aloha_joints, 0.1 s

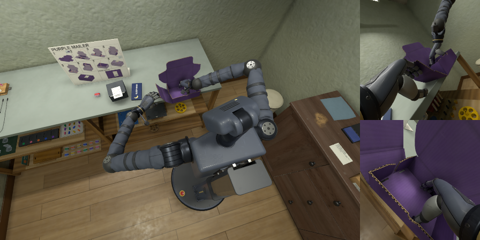R joints 106 15 -125 98 57 -44 84, 570 10 816, 2 0 -100, 94 35 2, 94, tips 15 -7 124, 21 101 125, 4 102 125, -12 102 121, -28 101 104. L joints 22 67 -41 102 -9 30 70, 521 217 853, 44 -64 -63, -35 52 -78, 44, tips 15 -18 124, 21 -76 125, 4 -77 126, -13 -77 122, -28 -79 109. Torso joints 587. Base. Camera -113 254 1810, 42 -14 -90, -27 -96 2
[0.379, 1.176, -0.714, 1.784, -0.153, 0.531, 1.228, 0.46, 0.015, -0.018, 0.124, 0.021, -0.076, 0.125, 0.004, -0.077, 0.126, -0.013, -0.077, 0.122, -0.028, -0.079, 0.109, 1.845, 0.259, -2.173, 1.705, 0.995, -0.772, 1.464, 0.98, 0.015, -0.007, 0.124, 0.021, 0.101, 0.125, 0.004, 0.102, 0.125, -0.012, 0.102, 0.121, -0.028, 0.101, 0.104, 0.587, 0.000, 0.000, 0.000]

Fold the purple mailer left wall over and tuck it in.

[0.672, 1.159, -0.925, 1.700, -0.353, 0.655, 1.481, 0.46, 0.015, -0.018, 0.124, 0.021, -0.078, 0.125, 0.004, -0.076, 0.125, -0.013, -0.077, 0.122, -0.028, -0.078, 0.109, 1.827, 0.251, -2.183, 1.688, 1.022, -0.762, 1.446, 0.95, 0.019, -0.007, 0.124, 0.021, 0.101, 0.125, 0.004, 0.097, 0.126, -0.012, 0.104, 0.121, -0.028, 0.101, 0.104, 0.587, 0.000, 0.000, 0.000]
